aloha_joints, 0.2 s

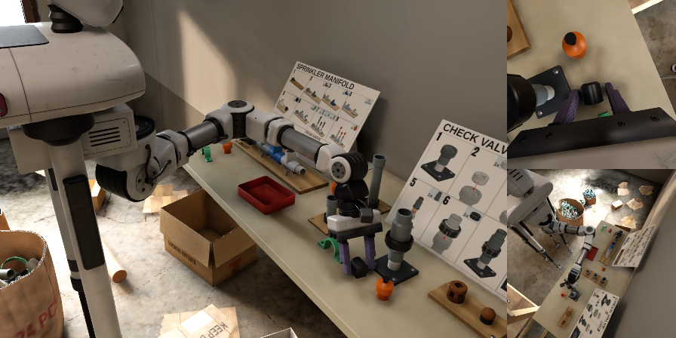R joints -26 92 91 109 80 66 20, 639 -316 20, -8 -40 -91, -98 19 1, 50. Torso joints 519. Base. Camera 38 -832 664, 47 75 -47, 85 -52 1
[-0.451, 1.608, 1.584, 1.902, 1.398, 1.153, 0.344, 0.45, 0.519, 0.000, 0.000, 0.000]

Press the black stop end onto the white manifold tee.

[-0.451, 1.608, 1.584, 1.902, 1.398, 1.153, 0.344, 0.09, 0.519, 0.000, 0.000, 0.000]
